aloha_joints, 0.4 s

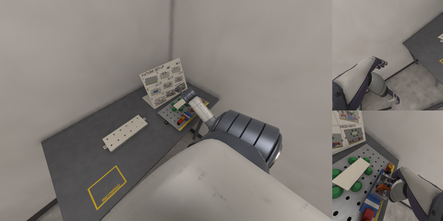R joints -11 32 22 106 -2 -95 73, 360 -579 103, 1 -1 -100, 1 -100 1, 6, tips 15 35 125, 24 56 126, 6 56 126, -10 43 55, -22 42 51. L joints -33 71 82 117 89 -103 9, 332 511 484, 0 0 -100, -100 0 0, 96, tips 15 12 123, 21 -106 124, 4 -106 125, -13 -107 122, -28 -104 102. Torso joints 874. Base. Head -45 50. Camera 104 -54 721, 45 -45 -77, -71 -71 0
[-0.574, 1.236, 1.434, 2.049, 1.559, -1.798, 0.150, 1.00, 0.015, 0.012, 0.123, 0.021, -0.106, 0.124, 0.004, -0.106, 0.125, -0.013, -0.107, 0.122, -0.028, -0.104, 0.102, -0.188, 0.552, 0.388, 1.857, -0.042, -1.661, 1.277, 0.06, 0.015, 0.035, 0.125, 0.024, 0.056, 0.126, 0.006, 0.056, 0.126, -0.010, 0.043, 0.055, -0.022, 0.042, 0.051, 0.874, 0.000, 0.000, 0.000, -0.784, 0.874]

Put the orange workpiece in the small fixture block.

[-0.574, 1.236, 1.434, 2.049, 1.559, -1.797, 0.150, 1.00, 0.015, 0.012, 0.123, 0.021, -0.106, 0.124, 0.004, -0.106, 0.125, -0.013, -0.107, 0.122, -0.028, -0.104, 0.102, -0.193, 0.543, 0.380, 1.836, -0.049, -1.628, 1.280, 0.05, 0.015, 0.034, 0.125, 0.024, 0.057, 0.126, 0.006, 0.057, 0.126, -0.010, 0.044, 0.055, -0.022, 0.042, 0.051, 0.874, 0.000, 0.000, 0.000, -0.781, 0.874]
